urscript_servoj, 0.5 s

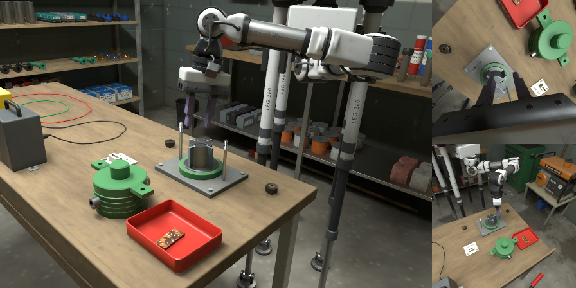R joints -31 103 79 107 81 91 -120, 693 -205 169, 13 -8 -99, 67 -73 15, 38. Torso joints 619. Base. Camera 1417 101 455, -86 -31 -40, -36 93 5
servoj([-0.5493, 1.7981, 1.3703, 1.8714, 1.4076, 1.5877, -2.1000])
rq_move(167)
set_torso([0.619])
set_base([0.000, 0.000, 0.0000])

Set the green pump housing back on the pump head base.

servoj([-0.3815, 1.7594, 1.4307, 1.6489, 1.6624, 1.3863, -1.2350])
rq_move(111)
